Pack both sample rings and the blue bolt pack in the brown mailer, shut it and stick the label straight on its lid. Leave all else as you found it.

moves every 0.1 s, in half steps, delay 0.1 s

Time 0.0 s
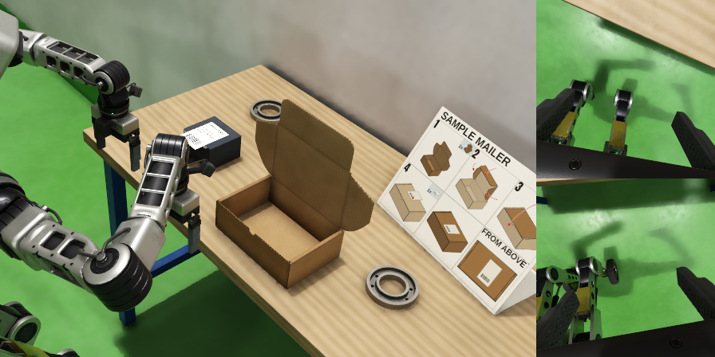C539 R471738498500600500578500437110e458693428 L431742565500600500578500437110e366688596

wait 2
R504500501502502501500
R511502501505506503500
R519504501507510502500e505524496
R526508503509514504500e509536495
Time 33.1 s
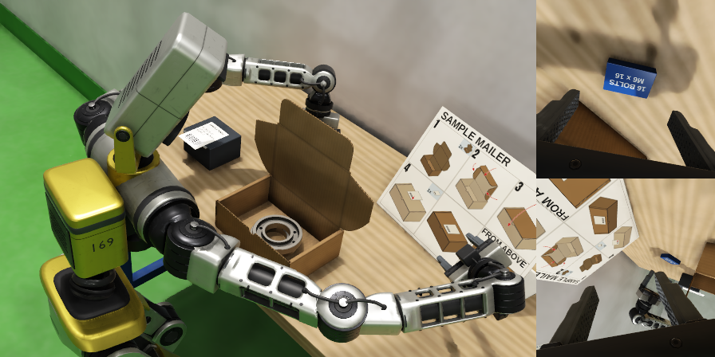C539 R616731495489542590427558464064e550719438 L549756593495597475599501484100e479704608

hold
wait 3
L502500499
hold
L502500499
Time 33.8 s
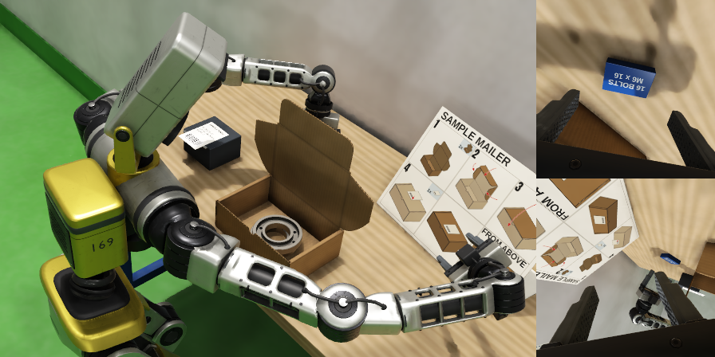C539 R616731495489542590427558464064e550720438 L549756593496597475599500484100e479704609

hold
hold
L500532500
L502562499
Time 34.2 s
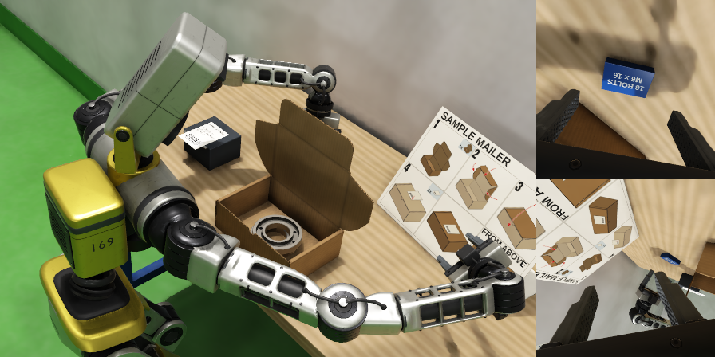C539 R616731495489542590427558464064e550720438 L550756593496597475599500484100e480704608

L501574498501498502500
L500568494
L499560490
L499548488
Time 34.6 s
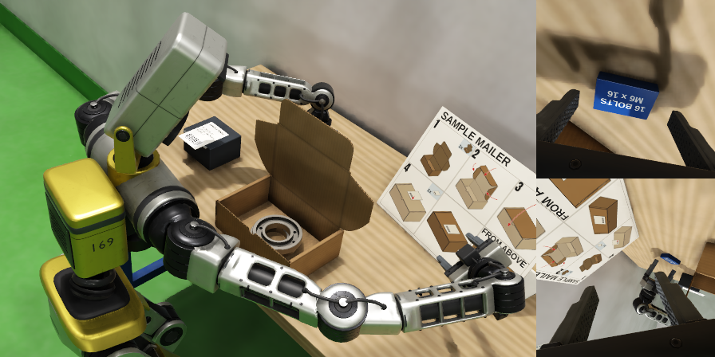C539 R616731495489542590427558464064e550720438 L550770592496597475599501485100e480711609

L498528492
hold
hold
hold
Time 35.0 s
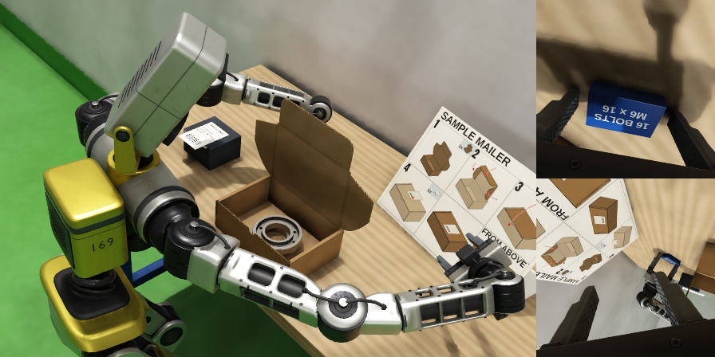C539 R616731495489542590427558464064e550719438 L549777591496597475599500485100e480714609

L500498500500500500460
L500498500500500500460
L500500500500500500460
hold
hold
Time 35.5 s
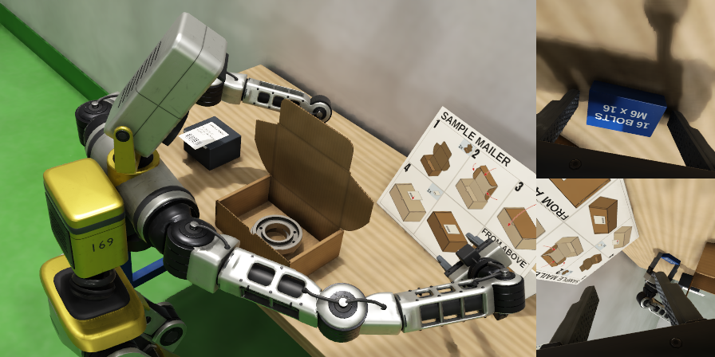C539 R616731495489542590427558464064e550720438 L549777591496597475599500485100e480714609

L500500500500500500460
L500500500500500500490
L500500500500500500490
L500500500500500500490
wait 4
L498468509e497480503
L493438519e488462509
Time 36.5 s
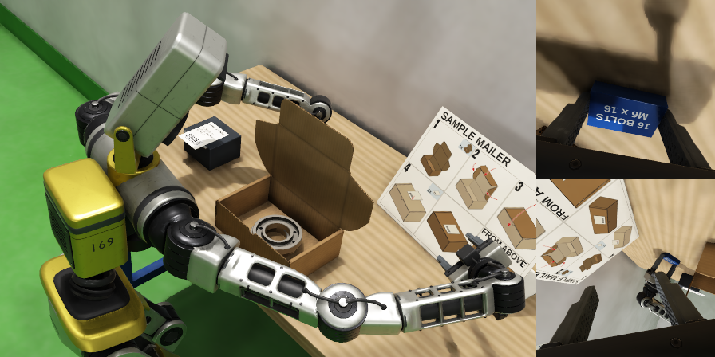C539 R616731495489542590427558464064e550720438 L549777591496597475599500485074e480714609

L467432530500494500500e462458537
L437448534498488501500e434462562
L421456536498484499500
L414462534500484500500
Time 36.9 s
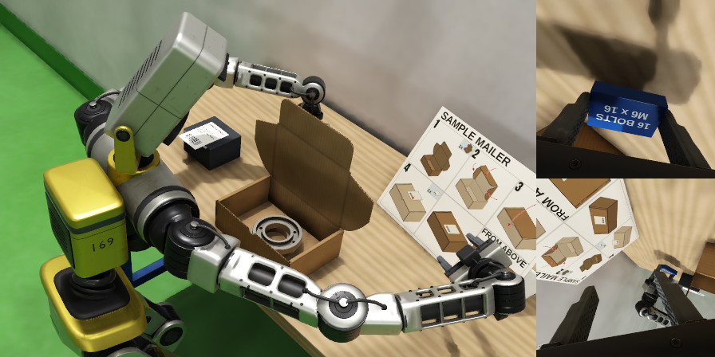C539 R616731495489542590427558464064e550719438 L543765596497597475599500489074e472706616

R500500500 L414464534501484502500
L413466532499484502500
L411464524498484501500
L411462510500484500500
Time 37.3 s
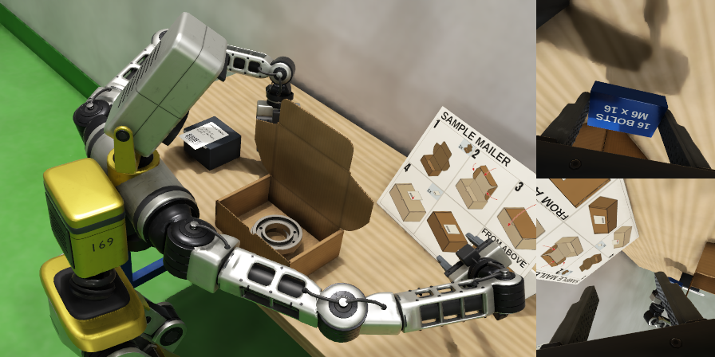C539 R616731495489542590427558464064e550719438 L524757603500597474600500501074e453701628

L414462488500482500500
L419462468499482502500e422480511
L428464447499482502500
L440468431500484500500
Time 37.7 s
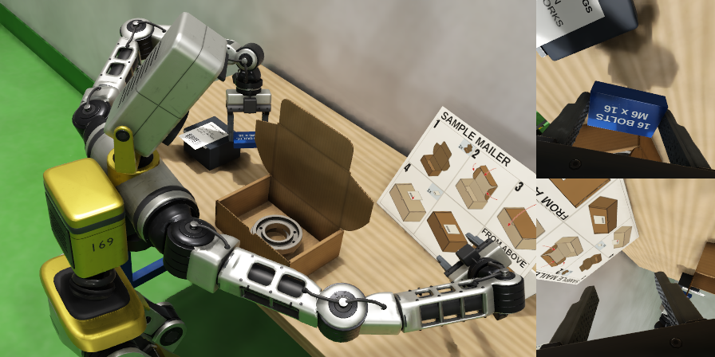C539 R616731495489542590427558464064e550720438 L506749602504597474599500514074e434698633

L457474418500484500500
L473478410498482501500
L494484402498482501500
L512490401500484500500e554460479
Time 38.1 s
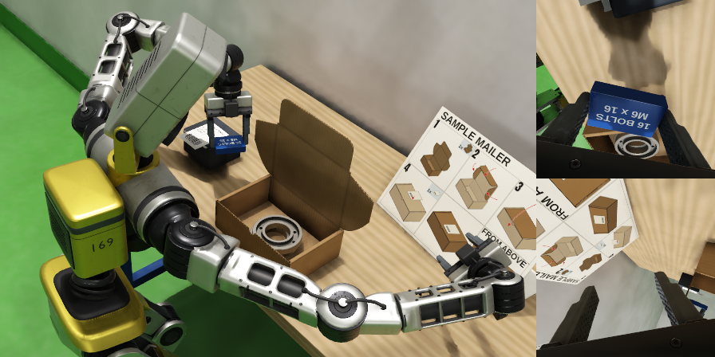C539 R616731495489542590427558464064e550720438 L496743585507597475596500527074e429694633

L526496404500484500500e571456470
L534500406498484501500e577460464
L544504411498484499500
L556508416499484498500
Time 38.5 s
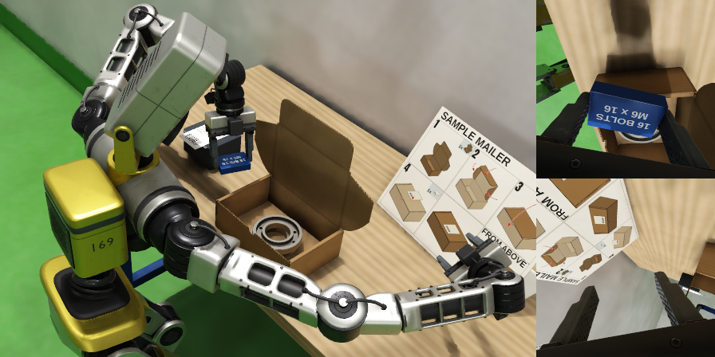C539 R616731495489542590427558464064e550719438 L500742565509597476592500538074e443685627

L567512426499482498500
L573518434498482501500
L577522442498484501500e577496440
L579522447499486498500
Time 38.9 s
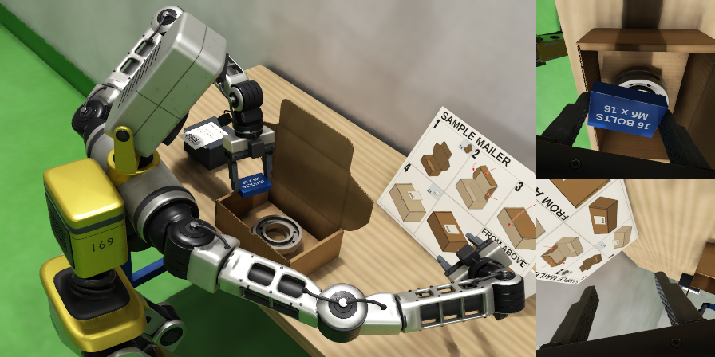C539 R616731495489542590427558464064e550719438 L513745548512597478587501550074e461681615

L567516457499488498500
L550512470499490498500
L527508484
hold
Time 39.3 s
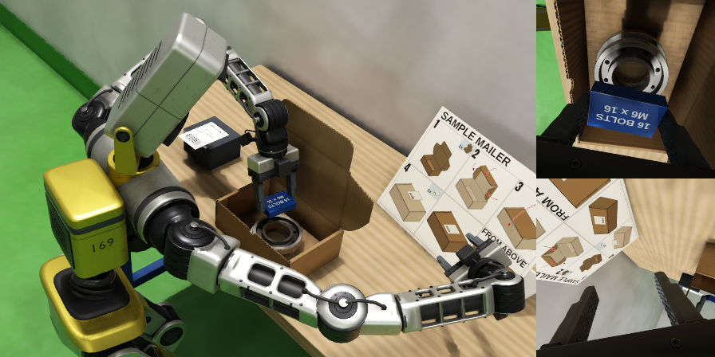C539 R616731495489542590427558464064e550720438 L527749539514597478582501558074e473682604

hold
hold
L502498499
L502504499
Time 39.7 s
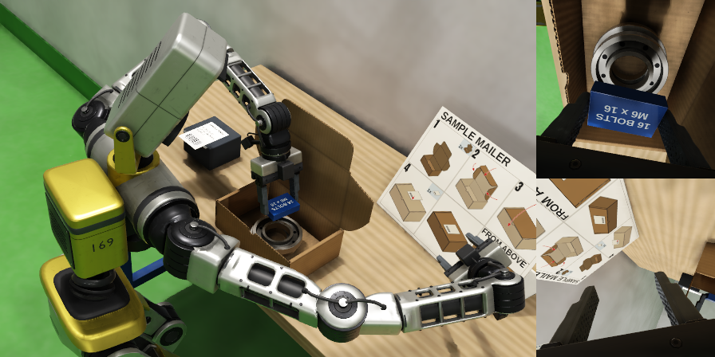C539 R616731495489542590427558464064e550720438 L528749538515597479581500558074e474682604

L496528495
L494556491
L495566495
L498562499
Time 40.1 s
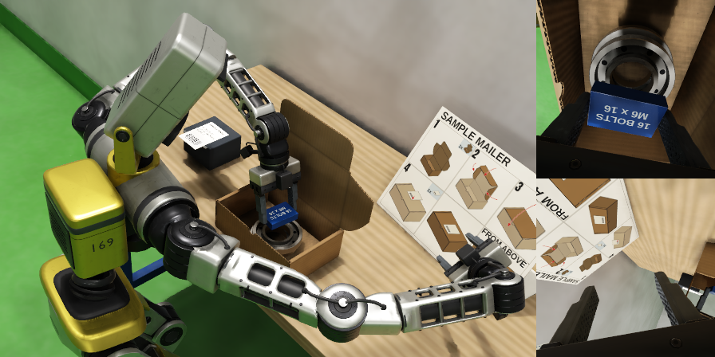C539 R616731495489542590427558464064e550720438 L527757537515597479582500558074e476685603

L498550501
L500534500
L500516500
L500506500502500499515
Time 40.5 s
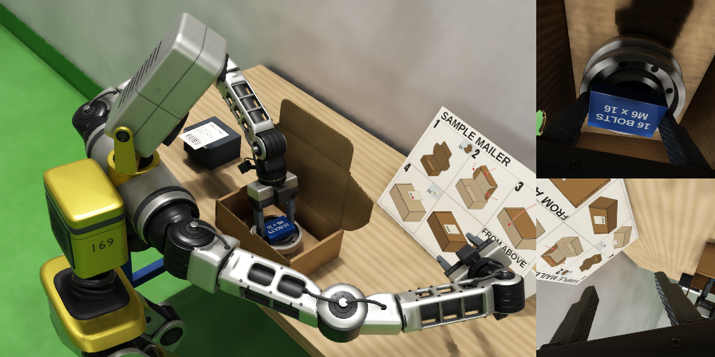C539 R616731495489542590427558464064e550720438 L527767537515597478582500558074e478689603

hold
L500500500500500500500
hold
hold
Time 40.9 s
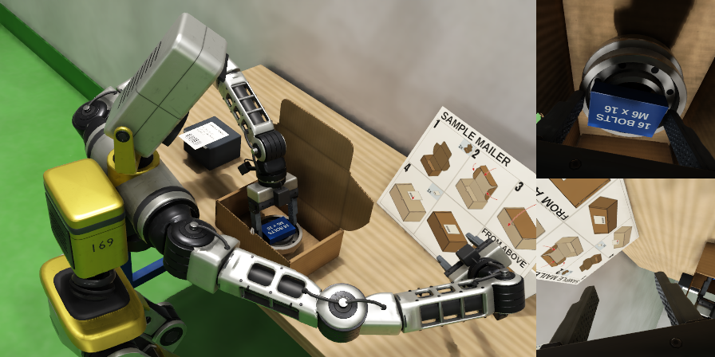C539 R616731495489542590427558464064e550720438 L527767537515597479582500558089e479689603

hold
L500494500
L500466500
L499436502e480466503
L487418514498502494500
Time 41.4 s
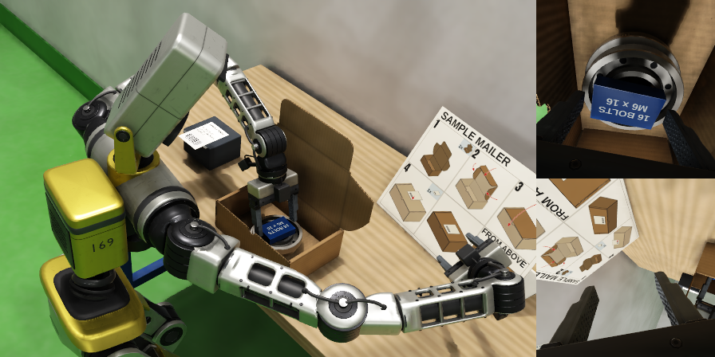C539 R616731495489542590427558464064e550720438 L527762537515597479581500558089e478688603

L472416526497504490496
L455424541494508485500
L447432548491510484497
L442438553493510481500
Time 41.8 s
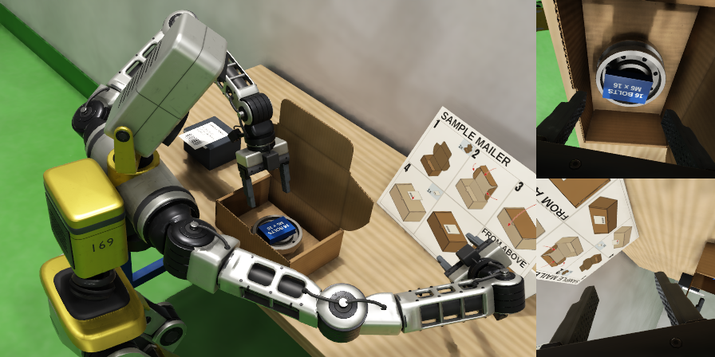C539 R616731495489542590427558464064e550720438 L520745544523594475584495555082e466681611

L440440554493508481497
L443438555493508481500
L449434557493510481497e390522547
L469430562491512482500e402528535
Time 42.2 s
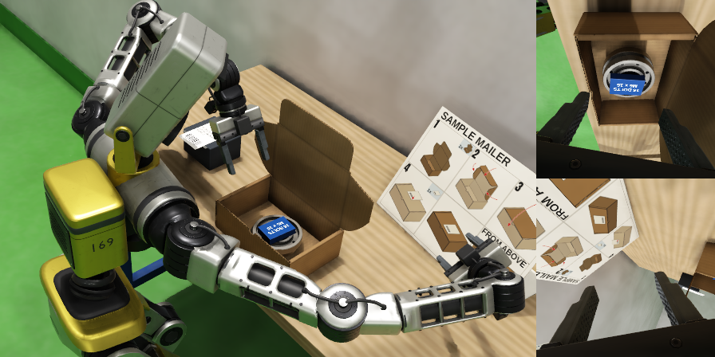C539 R616731495489542590427558464064e550720438 L508732555534588468585485550076e443682625

L489428567491512482497
L515432571493510481500
L536438571493510481497
L556450570493510481500
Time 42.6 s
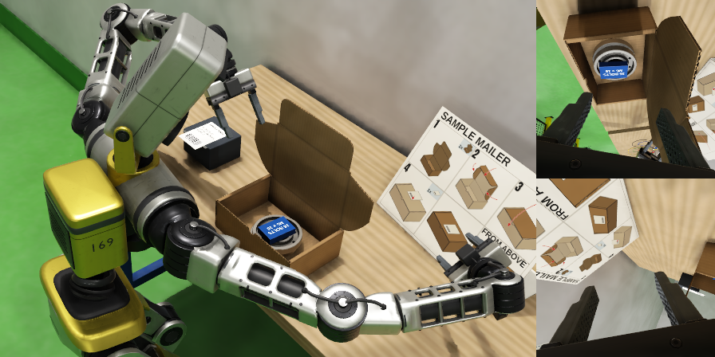C539 R616731495489542590427558464064e550720438 L507716570544580460586475544070e426688631

L570464568492510479500
L581482561492510479500e528518505
L587496551490508480496e540516502
L591514537492508479500
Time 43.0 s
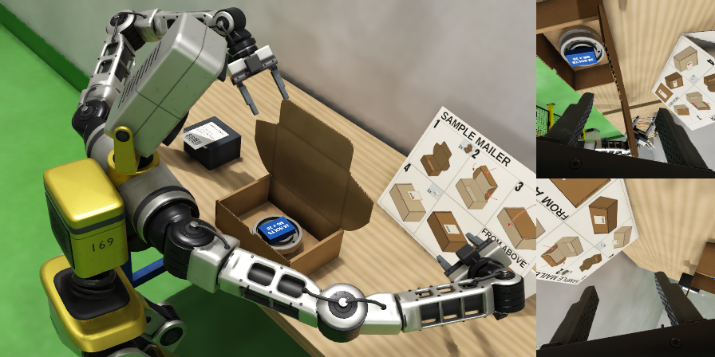C539 R616731495489542590427558464064e550720438 L523710584552571451585465539066e429693633

L594532524492510479500
L595544513492510479500
L593550506492508479500
L590550502492508479500
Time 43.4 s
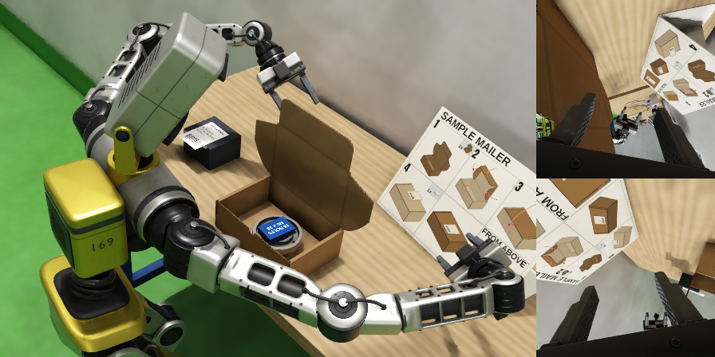C539 R616731495489542590427558464064e550720438 L543717589557559443582455536066e441700632

L590550502492508479497
L588548503493508481500
L582544503493508483500
L565536501494506485500
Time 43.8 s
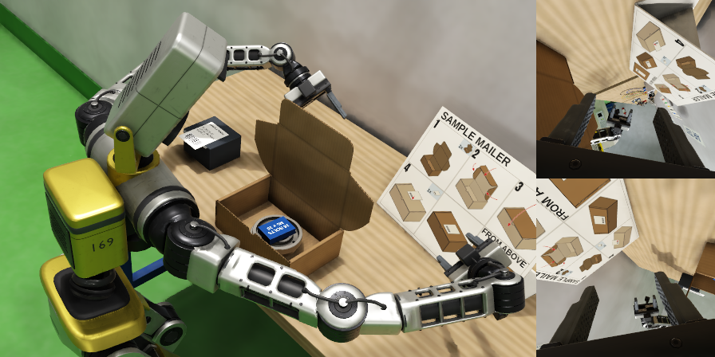C539 R616731495489542590427558464064e550720438 L562727590561548437577446533066e455712629

L546526502497504488500
L523512502
L506504500499500498500
hold
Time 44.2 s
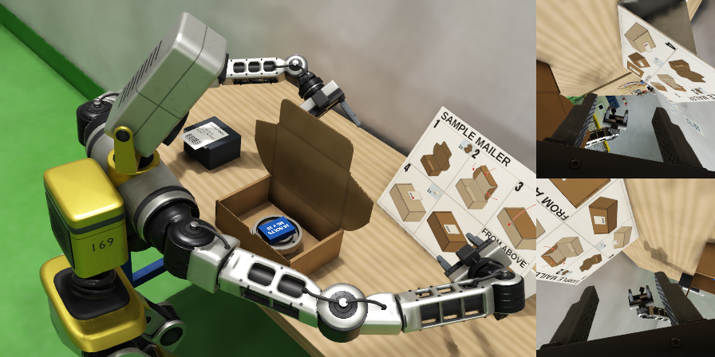C539 R616731495489542590427558464064e550720438 L570732590562542434574442532063e465718623

hold
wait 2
B496500504
B485500518
R498498501 B469499536
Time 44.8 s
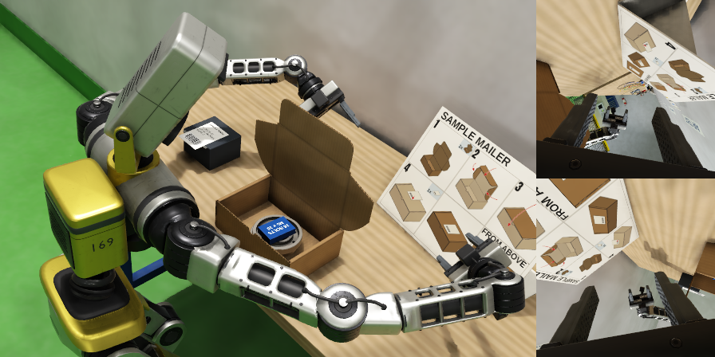C539 R615731496489542590427558464064e550720438 L569732590562542434574442533063e463718623

B456498552
R496496501 L494496502 B448497560
R499500502500498500500 B448497561
B455498554
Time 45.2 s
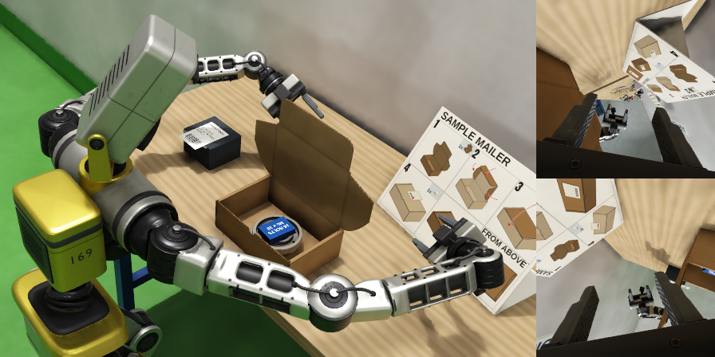C539 R602731510476542588433558454064e546720444 L543732597571542443569442543063e434718615

B467499540
R504502499 L504502499 B483499521
L506502498
R506504498500502500500
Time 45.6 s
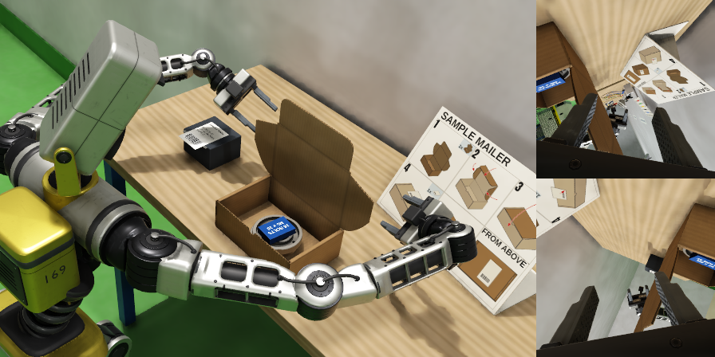C539 R587731521465542584440558445064e541719449 L518731600578542453563441551063e408718605

L504502501
hold
R499498498
hold
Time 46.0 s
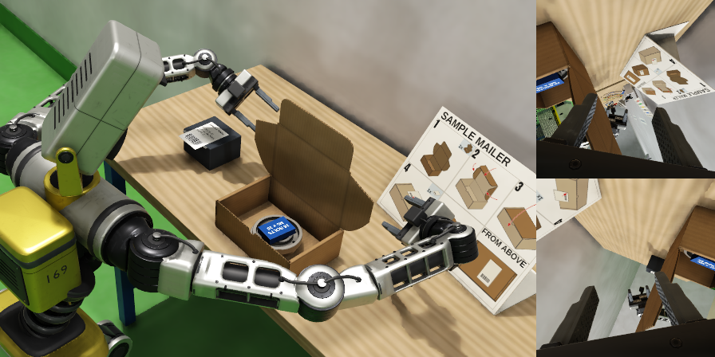C539 R589731521466542584439558446064e541720448 L520732600577542452563442551063e410718605

hold
L501500498
L513500486
L524500473
L526500468
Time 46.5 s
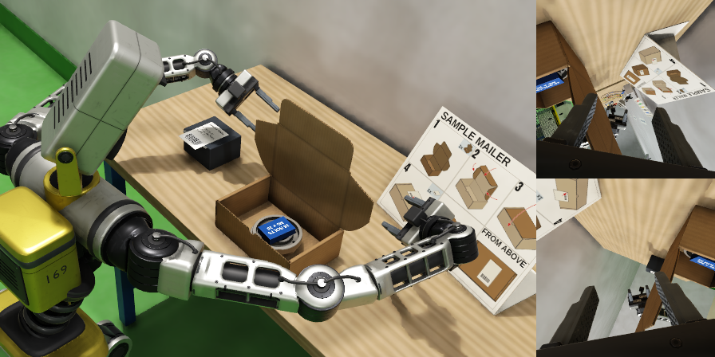C539 R589731520466542584439558446064e541719448 L521732599577542452563442551063e410718604

R499500502 L521500471
R485502514 L509500479
R472504526 L497500482
R471504531 L485502475500502500500
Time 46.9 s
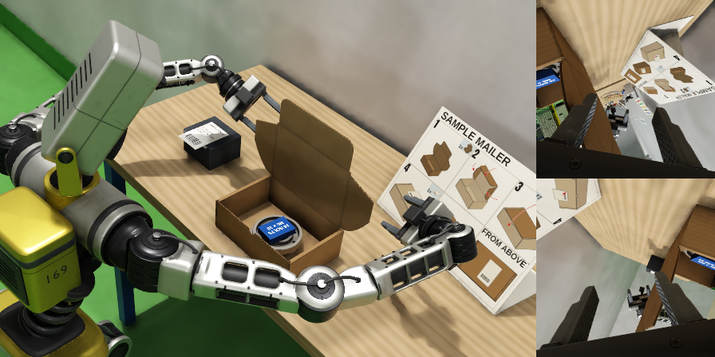C539 R588731522466542584439558446064e541720447 L525732593577542453563442551063e413718603

R476502525500498500500 L475502469500506500500
R478502512 L472502460498512501500
R481500497 L476502451498516501500
R477500484500498500500 L484502442500520500500
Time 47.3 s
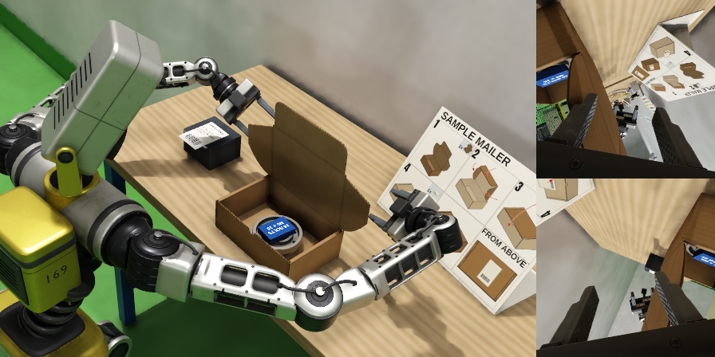C539 R582732527465542584440558445064e540721444 L520732588575542449566442548063e409719605

R470500475500492500500 L493500438500520500500
R460500476500486500500 L506500438498520501500
R452502482500482500500 L515500442498520501500
R446502492501482502500 L523500448498520499500
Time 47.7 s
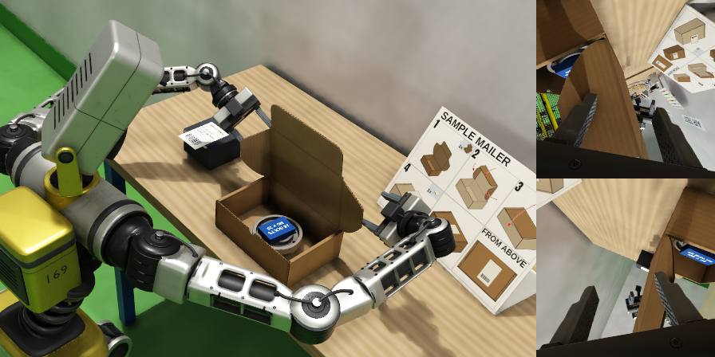C539 R576732523461543582443558442064e538722437 L519733576567543439572442538063e411720604

R442500501501480502500 L526500458498518499500
R444502513501480502500 L520502474498512501500
R450502522500480500500
R457504531500480500500 L501498498
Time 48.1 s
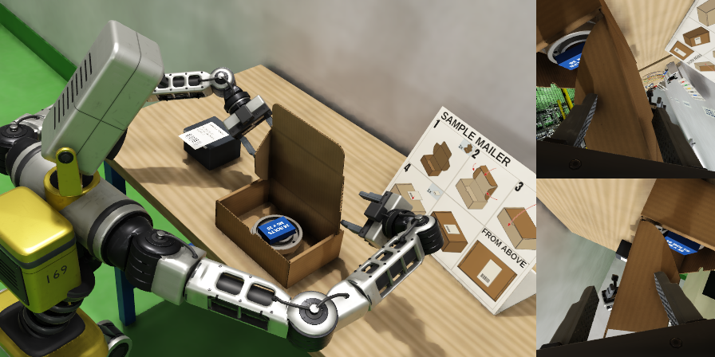C539 R564733523450542576451559435064e537722435 L523733568559543431576442529063e420721600

R464504535500482500500 L499498498
R471504516 L492502494
R473504493500496500500 L482504486
R471506477 L471508477e467500515
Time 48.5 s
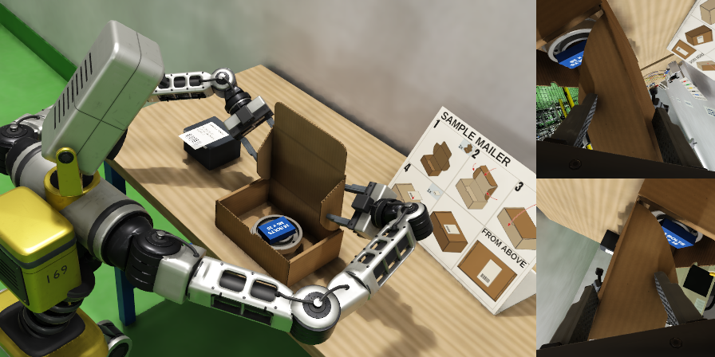C539 R556733528441542569459558430064e538724439 L523733567559542431576442529063e419721600

R467512472 L467512472
R462518469 L464518468
R462524469 L464524468
R465530470 L467530470
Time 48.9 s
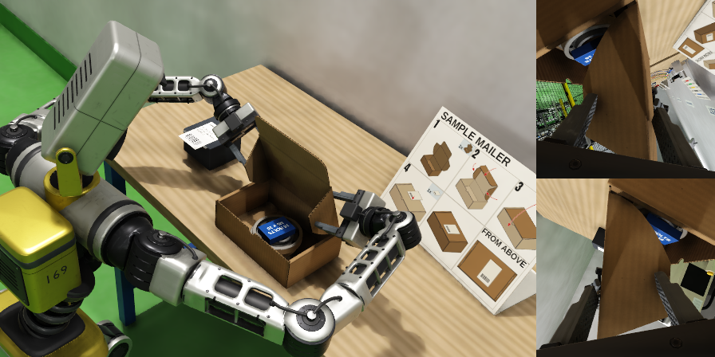C539 R550736522441542569460559430064e535723429 L516736562559542431576442529063e412721603

R470532475498500501500 L469526477
R482522486 L466504505
R495510495498500501512 L464480528500498500483
R497506497 L472456526497490505500
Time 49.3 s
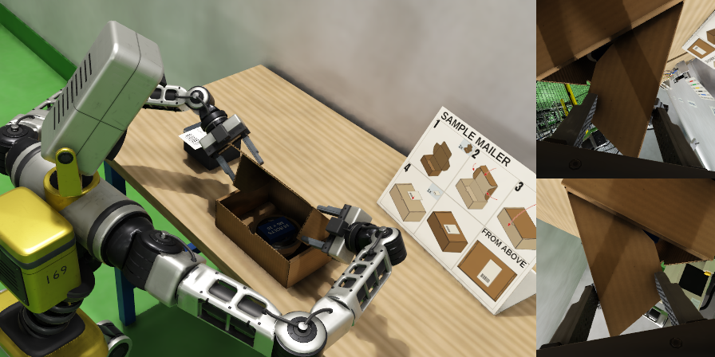C539 R544741517441542569459559430064e531721422 L508740558559542431576442529063e405724606

R495510491500500500525 L480444512493480512482
R492510488 L485436500492474517500e471432506
R494508487 L488432495493472519481
L492432492491470519500
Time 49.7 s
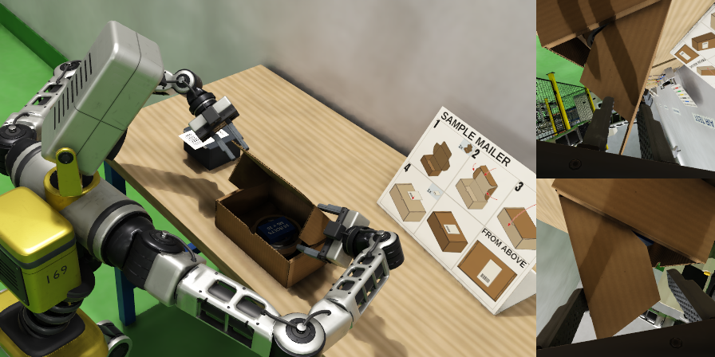C539 R543743516441542569459558430090e530721420 L504729562564544437576449541028e398714608

R499502498 L494436487490472517492
R493502506e503494503 L505446474493478512500
R485502514 L518458458496484509500
R481502522 L533474439
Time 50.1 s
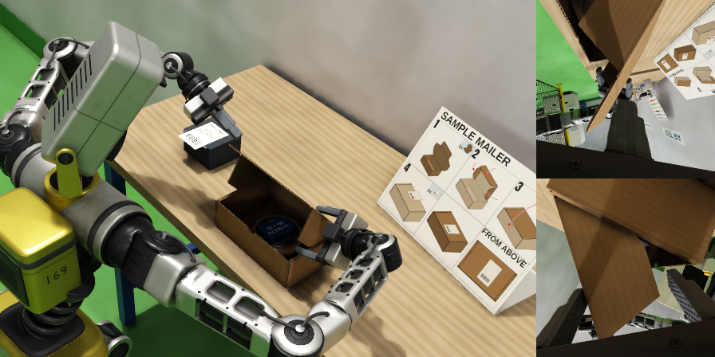C539 R542743515441542569459558430090e530720419 L503715558570549448571461558000e396699606

R481502522 L540486427499498502500
R489500513 L538492436
L527496453
R496500501 L506506467
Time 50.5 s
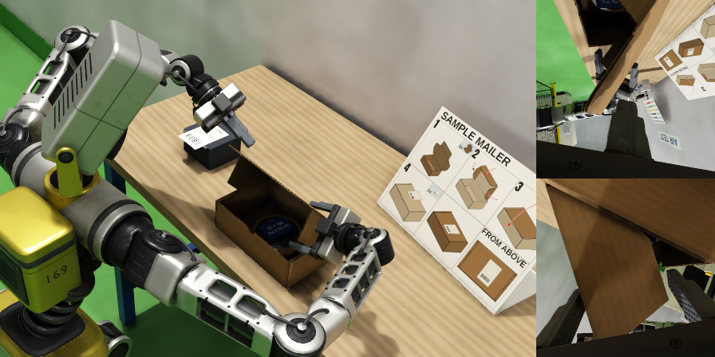C539 R539743519441542569459558430090e531721420 L510712544570550450570464561000e406690601

L487516477
L475522478
L471526477
R500500500 L470536475
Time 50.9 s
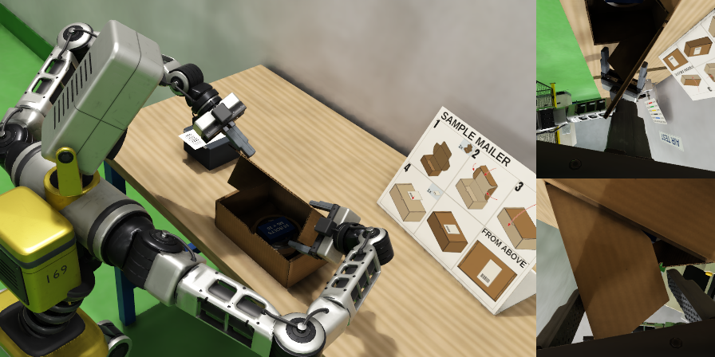C539 R538743519441542569459558430089e531721420 L509714539570550450570463561000e407687600

L473544478
L479552485
L487560491
L498562499e511498495
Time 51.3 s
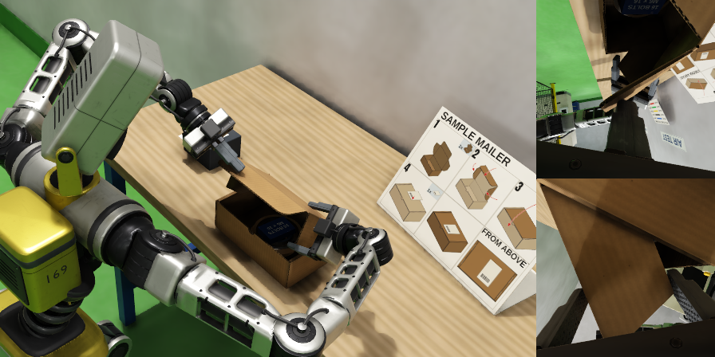C539 R538744519441542569459558430090e531721420 L504722534571549450569463562000e404685599

L505560505e516506498
L511552511e518520503
R502496499 L517546516e517530508
R505496488 L518536520e515532508
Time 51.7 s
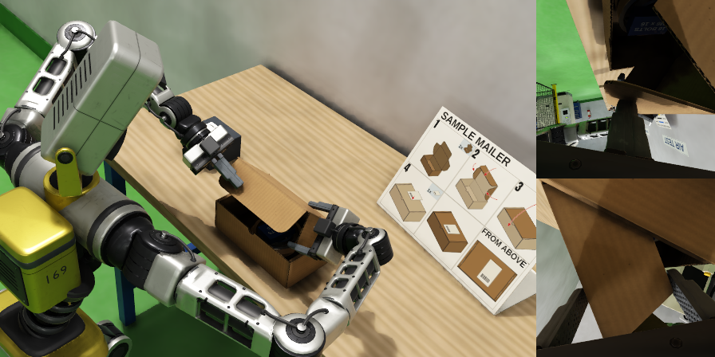C539 R538743519441542569459559430090e531721420 L505733535571549449570463561000e407687599

R509492479 L515528517e510528508
R508494483 L509518512e507518504
L506510509e504506501
Le502500499
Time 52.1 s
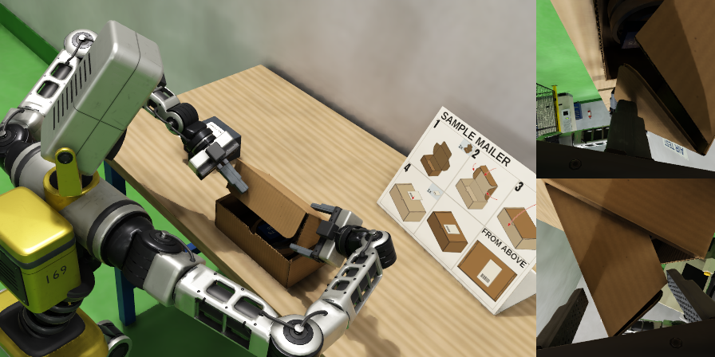C539 R539742516441542569459559430089e530720419 L508738537570549449570463561000e409692601

R500502500
hold
hold
R502500499
R502500501
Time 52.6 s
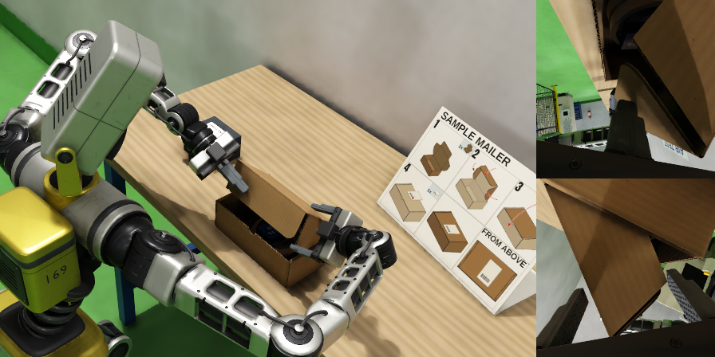C539 R539742516441542569459558430089e530720419 L508738537570549449570464561000e409693601

hold
hold
hold
R500500484 L502510506502498501500
R497498468 L502518506502496501500
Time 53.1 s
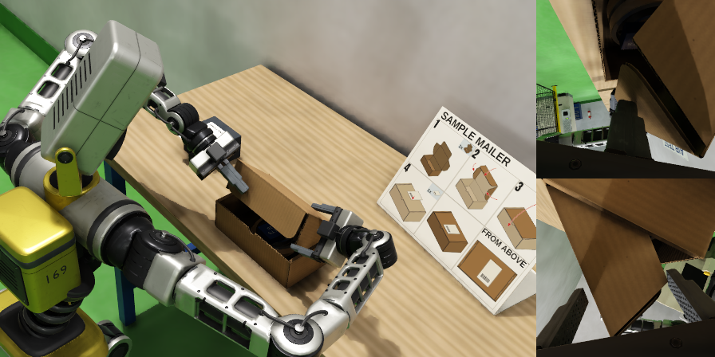C539 R540742516441542569459558430089e530720419 L508738537570550449570464561000e409693601

R492500469 L499526502
R486504479 L494532500
R483510484498498501500 L494536500
R481514482 L494536500
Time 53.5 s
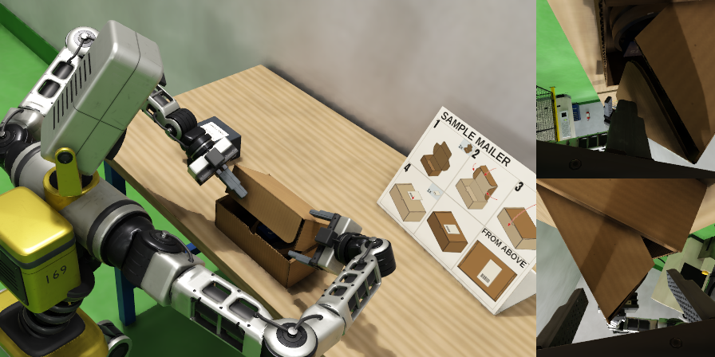C539 R538742510441542569459559430089e526717414 L507742537571550450569463562000e411689599

R478518481 L495534497
R478518481 L496530499
R484520486 L496526501e522466467
R489522491 L496524501e520476474
